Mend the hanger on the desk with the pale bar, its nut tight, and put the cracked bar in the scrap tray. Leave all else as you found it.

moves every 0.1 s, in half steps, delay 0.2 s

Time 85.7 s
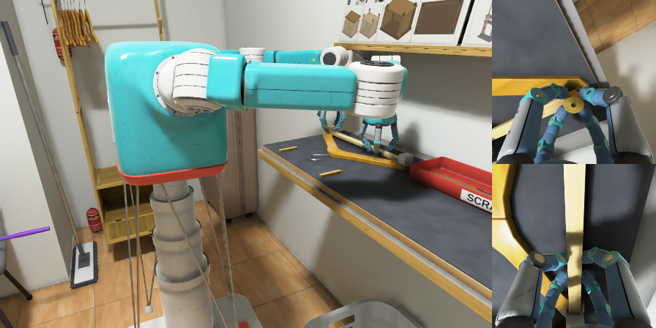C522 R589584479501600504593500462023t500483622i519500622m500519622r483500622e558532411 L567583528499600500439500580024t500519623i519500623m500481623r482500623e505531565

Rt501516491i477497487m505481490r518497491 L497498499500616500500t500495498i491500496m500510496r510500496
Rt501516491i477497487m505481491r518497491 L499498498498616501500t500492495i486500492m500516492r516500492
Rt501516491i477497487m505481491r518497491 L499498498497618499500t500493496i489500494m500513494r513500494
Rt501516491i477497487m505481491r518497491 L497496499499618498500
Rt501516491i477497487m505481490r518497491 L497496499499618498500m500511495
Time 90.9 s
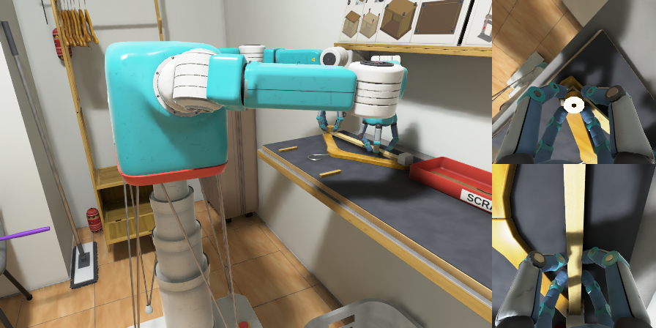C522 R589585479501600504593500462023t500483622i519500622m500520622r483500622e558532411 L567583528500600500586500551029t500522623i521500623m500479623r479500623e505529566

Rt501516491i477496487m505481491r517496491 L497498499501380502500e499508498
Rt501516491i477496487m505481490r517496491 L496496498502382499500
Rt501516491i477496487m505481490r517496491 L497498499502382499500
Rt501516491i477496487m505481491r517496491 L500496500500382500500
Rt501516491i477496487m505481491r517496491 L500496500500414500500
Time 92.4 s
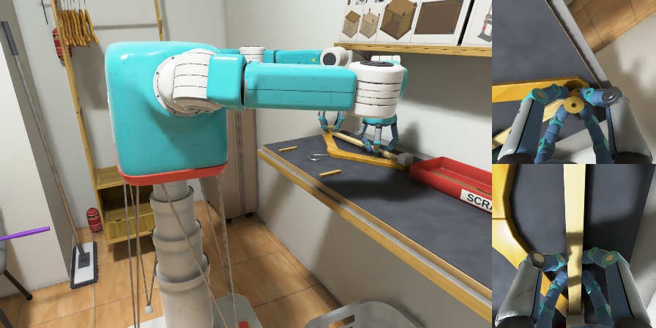C522 R589585479501600504593500462023t500483622i519500622m500520622r483500622e558532411 L567583528499600500452500588023t500518623i518500624m500482624r482500624e505530565

Rt501516491i477496486m505481490r517496491 L499498498498618501500t500490494i483500491m500519490r518500491
Rt501516491i477496487m505481491r517496491 L500496500498618501500
Rt501516491i477496487m505481491r517496491 L498496501499620498500t500490495i484500492m500517491
Rt501516491i477496487m505481491r517496491 L497496499499618498500
Rt501516491i477496487m505481491r517496491 L497496499500618500500
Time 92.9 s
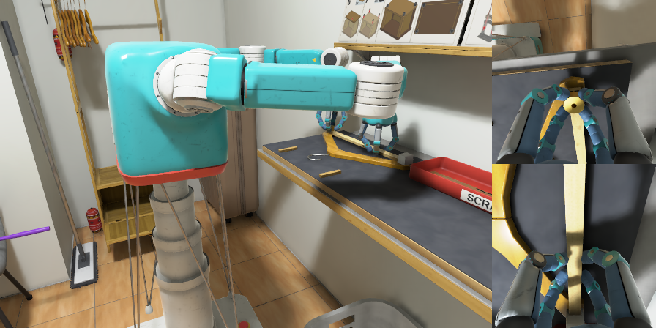C522 R589585479501600504593500462023t500483622i519500622m500519622r483500622e558532411 L567583528499600500556501583020t500517622i517500623m500484623r483500623e505529565

Rt501516491i477496487m505481491r517496491 L500496500500618500500
Rt501516491i477496487m505481491r517496491 L500496500497618499500
Rt501516491i477496487m505481491r517496491 L497496499497616499500
Rt501516491i477496487m505481491r517496491 L497496499500618500500
Rt501516491i477496487m505481491r517496491 L499496498500620500500e501506495
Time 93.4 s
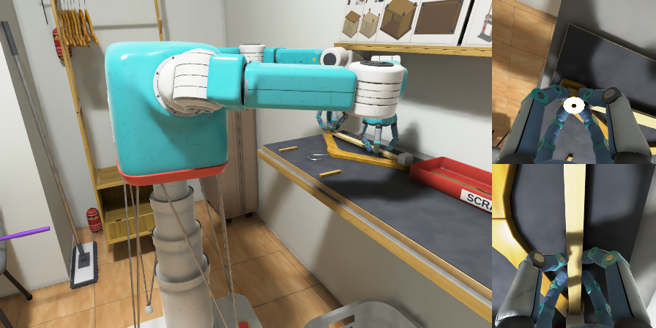C522 R589585479501600504593500462023t500483622i519500622m500519622r483500622e558532411 L567583529499600500599501487020t500517622i517500623m500484623r483500623e505528565

Rt501516492i477496487m505481491r517496492 L499496498498618501500
Rt501516492i477496487m505481491r517496492 L497498499497618499500
Rt501516491i477496487m505481491r517496491 L497498499499618498500
Rt501516491i477496487m505481491r517496491 L497496499499616498500
Rt501516491i477496487m505481491r517496491 L499496498500618500500
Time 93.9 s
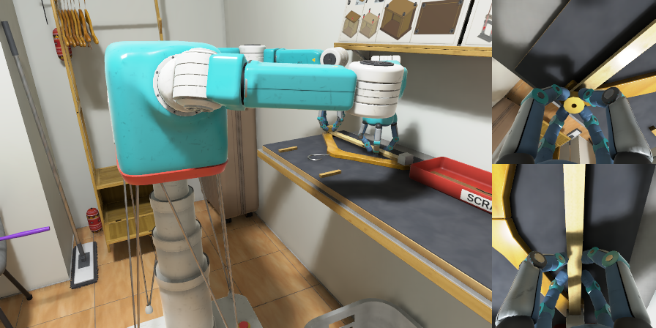C522 R589584479501600504593500462023t500483622i519500622m500519622r483500622e558532411 L567584528499600500531500405020t500517622i517500623m500484623r483500623e505529565

Rt501516491i477496487m505481491r517496491 L500496500498618501500
Rt501516491i477496487m505481491r517496491 L499496498498618501500
Rt501516491i477496487m505482491r517496491 L497496499499618498500
Rt501516491i477496487m505482491r517496491 L497496499499618498500
Rt501516491i477496487m505481491r517496491 L499496498500620500500
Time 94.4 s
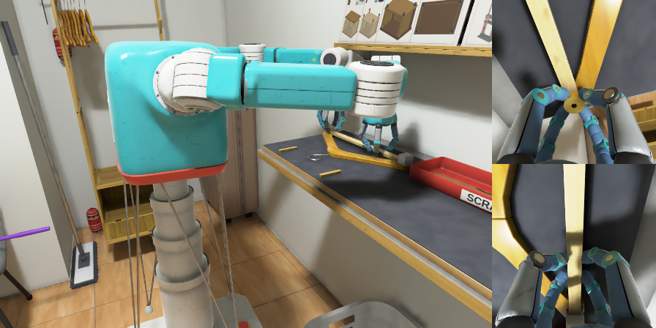C522 R589585479501600504593500462023t500483622i519500622m500519622r483500622e558532411 L567584528499600500429499430020t500517622i517500623m500484623r483500623e505528565

Rt501516491i477496487m505481491r517496491 L500496500500618500500
Rt501516491i477496487m505482491r517496491 L497496499498618501500
Rt501516491i477496487m505482491r517496491 L497496499500586500500
Rt501516491i477496487m505482491r517496491 L499496498500538500500
Rt501516491i477496487m505482491r517496491
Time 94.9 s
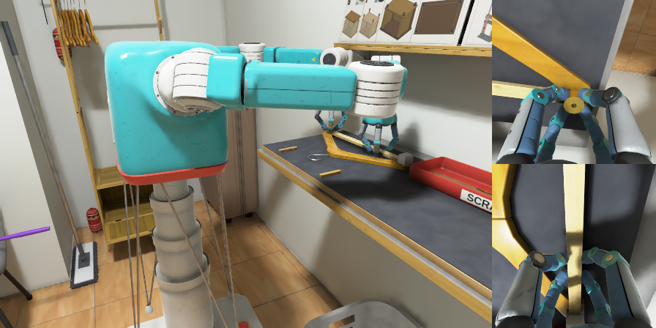C522 R589584479501600504593500462023t500483622i519500622m500520622r483500622e558532411 L567584528499600500405499530020t500517622i517500623m500484623r483500623e505527565

Rt501516491i477496487m505482491r517496491
Rt501516491i477496487m505482491r517496491 Li485500493m500516493r516500492
Rt501516491i477496487m505482491r517496491 Lt500495498i493500497m500508497r508500497
Rt501516491i477496487m505482491r517496491 Lt500501500i501500500m500499500r500500501
Rt501516491i477496487m505482491r517495491 L497496499500468500500t500502500i502500500m500498500r499500500
Rt501516491i477496487m505482491r517495491 L498496501502420499500t500503500i503500500m500497500r498500500
Rt501516491i477496487m505482491r517495491 L500496500502392499500r498500499
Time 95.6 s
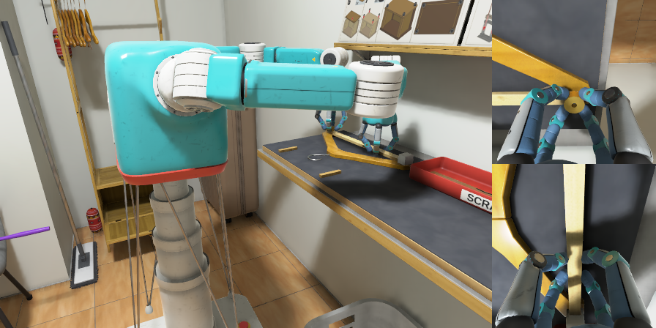C522 R589585479501600504593500462023t500483622i519500622m500520622r483500622e558532411 L567583528499600500407499536023t500518623i518500623m500482623r482500624e505527565

Rt501516491i477496487m505482491r517495491 L499496498500384500500
Rt501516491i477496487m505482491r517495491 L497496499500380500500t500499500m500498500r498500500e499508503
Rt501516491i477496487m505482491r517495491 L498498501501380502500t500499500i501500500r498500500
Rt501516491i477496487m505482491r517495491 L498498501501382502500t500501500
Rt501516491i477496487m505482491r517495491 L499496498502382499500
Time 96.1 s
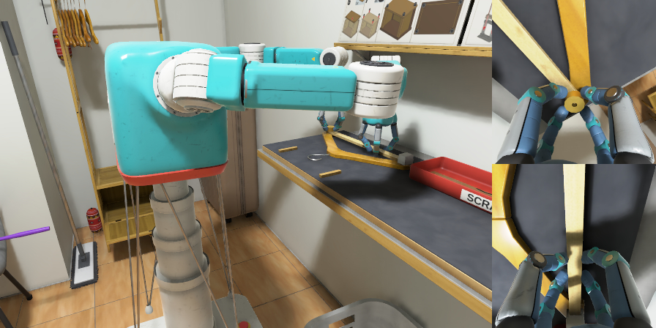C522 R589585479501600504593500462023t500483622i519500622m500520622r483500622e558532411 L567583528499600500421499439027t500520623i520500623m500479623r479500623e505527565

Rt501516491i477496487m505482491r517495491 L497496499502382499500
Rt501516491i477496487m505482491r517495491 L498498501500382500500
Rt501516491i477496487m505482491r517495491 L498498501500382500500
Rt501516491i477496487m505482491r517495491 L497498499503382501500
Rt501516491i477496487m505482491r517495491 L499498498503382501500
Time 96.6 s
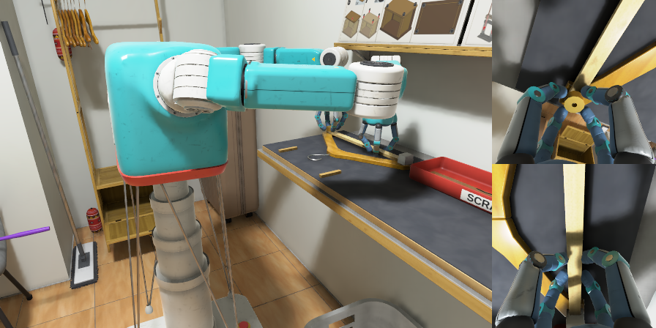C522 R589585479501600504593500462023t500483622i519500622m500520622r483500622e558532411 L567583529499600499520500402030t500522623i521500623m500479623r478500623e505528565

Rt501516491i477496487m505482491r517495491 L499496498500382500500
Rt501516491i477496487m505482491r517495491 L497496499500380500500e500512500
Rt501516491i477496487m505482491r517495491 L498498501502380499500
Rt501516491i477496487m505482491r517495491 L499498498502382499500
Rt501516491i477496487m505482491r517495491 L499496498500382500500
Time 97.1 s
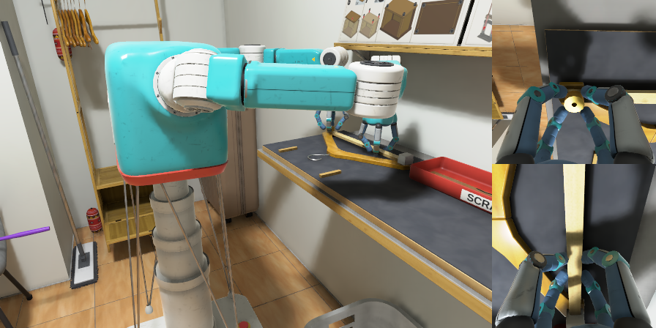C522 R589584479501600504593500462023t500483622i519500622m500520622r483500622e558532411 L567583528499600499597501475030t500522623i521500623m500479623r478500623e505529565

Rt501516491i477496487m505482491r517495492 L497498499501382502500
Rt501516491i477496487m505482491r517495492 L498498501501384502500
Rt501516491i478496487m505482491r517495491 L499498498502382499500
Rt501516491i478496487m505482491r517495491 L499496498502382499500
Rt501516491i478496487m505482491r517495491 L497496499501382502500
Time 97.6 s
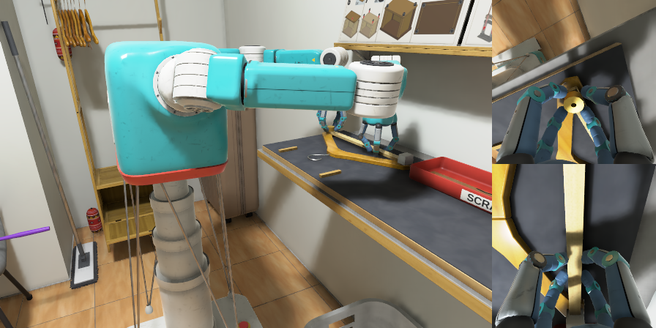C522 R589584479501600504593500462023t500483622i519500622m500520622r483500622e558532411 L567583528499600500566501576030t500522623i521500623m500479623r478500623e505530565

Rt501516491i478496487m505482491r517495491 L498498501501382502500
Rt501516491i478496487m505482491r517495491 L500498500500382500500
Rt501516491i478496487m505482491r517495491 L499498498502382499500
Rt501516491i478495487m505482491r517495491 L497496499502414499500
Rt501516491i478495487m505482491r517495491 L497496499500460500500
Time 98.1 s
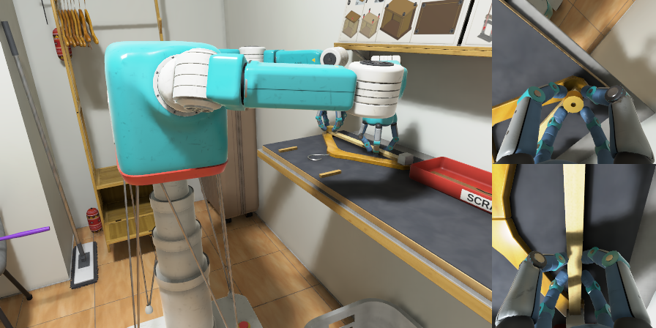C522 R589584479501600504593500462023t500483622i519500622m500520622r483500622e558532411 L567583529499600500461500592030t500522623i521500623m500479623r478500623e505530565

Rt501516491i478495487m505482491r517495491
Rt501516491i478495487m505482491r517495491 L499498498
Rt501516491i478495487m505482491r517495491 Lm500502500r501500500
Rt501516491i478495487m505482491r517495491 Lt500496500i495500500m500506500r505500500
Rt501516491i478495487m505482491r517495491 L498498501500502500500
